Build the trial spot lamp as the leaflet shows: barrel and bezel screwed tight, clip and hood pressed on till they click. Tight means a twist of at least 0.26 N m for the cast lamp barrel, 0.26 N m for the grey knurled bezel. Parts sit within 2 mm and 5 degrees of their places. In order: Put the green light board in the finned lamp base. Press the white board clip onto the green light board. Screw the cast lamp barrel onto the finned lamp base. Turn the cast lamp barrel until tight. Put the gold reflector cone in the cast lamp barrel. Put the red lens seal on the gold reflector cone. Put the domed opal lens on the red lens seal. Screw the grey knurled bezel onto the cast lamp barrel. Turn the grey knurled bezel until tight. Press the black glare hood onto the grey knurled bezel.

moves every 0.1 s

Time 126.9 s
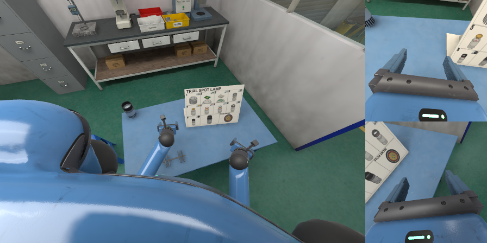C558 R589673318550564558576500434094e551648206 L475673356493564577600500509094e439648243

hold
hold
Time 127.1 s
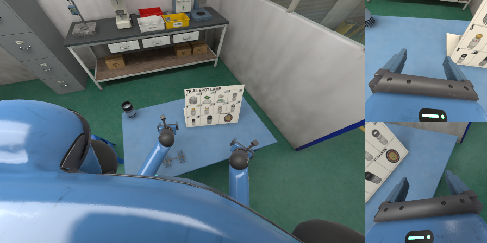C558 R589673318550564558576500434094e551648206 L475673356493564577600500509094e439648243

done
